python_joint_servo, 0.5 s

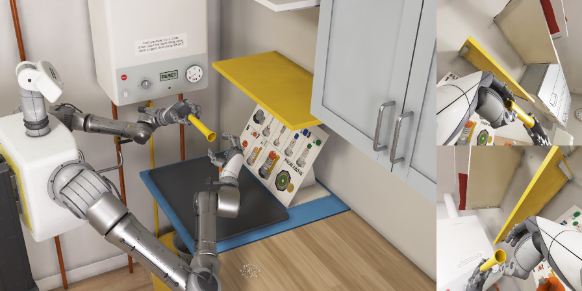R joints 26 46 -38 119 67 14 50, 611 -77 259, 8 99 11, 81 -13 57, 46, tips 14 20 133, 26 82 135, 7 82 135, -11 44 72. L joints 36 55 -49 109 38 24 87, 623 98 275, -8 -100 0, -82 6 -58, 16, tips 16 -33 134, 26 -65 135, 7 -66 135, -11 -46 61. Torso joints 772. Base. Camera -330 -1412 1224, 50 70 -51, 82 -58 0
right.servo_j([0.452, 0.803, -0.667, 2.071, 1.170, 0.237, 0.870])
right.gripper.move(0.046)
right.move_thumb(0.014, 0.020, 0.133)
right.move_index(0.026, 0.082, 0.135)
right.move_middle(0.007, 0.082, 0.135)
right.move_ring(-0.011, 0.044, 0.072)
left.servo_j([0.630, 0.960, -0.857, 1.900, 0.662, 0.415, 1.518])
left.gripper.move(0.016)
left.move_thumb(0.016, -0.033, 0.134)
left.move_index(0.026, -0.065, 0.135)
left.move_middle(0.007, -0.066, 0.135)
left.move_ring(-0.011, -0.046, 0.061)
torso.move(0.772)
base.move(0.000, 0.000, 0.000)

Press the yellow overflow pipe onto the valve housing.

right.servo_j([0.483, 0.760, -0.652, 2.065, 1.177, 0.153, 0.847])
right.move_thumb(0.014, 0.020, 0.134)
right.move_index(0.026, 0.083, 0.135)
right.move_ring(-0.011, 0.044, 0.071)
left.gripper.move(0.001)
left.move_thumb(0.017, -0.043, 0.131)
left.move_index(0.025, -0.060, 0.133)
left.move_middle(0.007, -0.060, 0.133)
left.move_ring(-0.011, -0.047, 0.061)
